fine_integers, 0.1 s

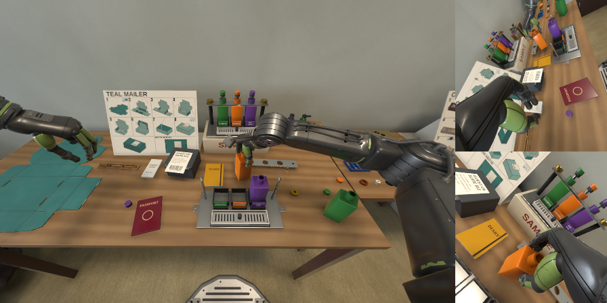R 502 -59 126, 0 0 -100, 95 30 0, 44, tips 15 15 124, 24 74 125, 6 74 125, -10 43 56, -22 42 51. L 399 399 237, 0 0 -100, -47 88 -1, 14, tips 15 -32 124, 23 -61 126, 7 -61 125, -10 -40 66, -21 -39 59. Base. Head 0 43. Camera 105 2 530, 73 0 -68, 0 -100 0
50218,-5911,12572,18525,25297,-4,4366,1499,1508,12437,2373,7378,12550,584,7369,12524,-1013,4312,5580,-2187,4196,5052,39914,39888,23739,-7611,30466,-80,1386,1480,-3223,12416,2348,-6142,12561,651,-6076,12508,-970,-3996,6589,-2125,-3873,5930,0,0,0,0,7488

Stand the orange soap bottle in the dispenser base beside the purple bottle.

50020,-5798,17469,18679,25250,83,2909,1881,5307,11352,2175,5349,12045,530,5450,11836,-1020,4364,5550,-2147,4196,5043,39892,39886,23751,-7611,30462,-76,1388,1479,-3240,12413,2332,-6201,12531,648,-6131,12440,-974,-4003,6598,-2103,-3863,5924,3,-3,1,17,7491
